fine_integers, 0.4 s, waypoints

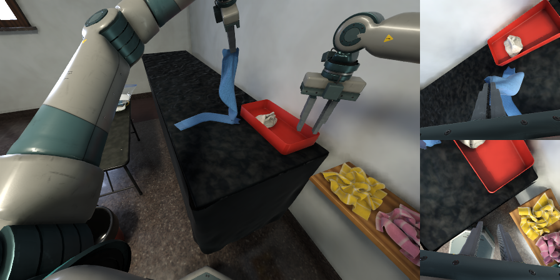R 630 -108 227, 0 0 -100, 5 -100 0, 36. L 826 225 402, 53 -3 -85, -75 -48 -45, 4. Base. Head 23 41. Camera 134 33 530, 69 29 -66, 39 -92 0
62950,-10840,22697,31388,731,27,3553,82568,22493,40158,-23949,14413,-7187,413,0,0,0,3992,7198

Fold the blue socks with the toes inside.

62943,-10851,22702,31384,731,26,3553,81710,17872,40166,-21167,18222,-6812,623,0,6,-4,3992,7198
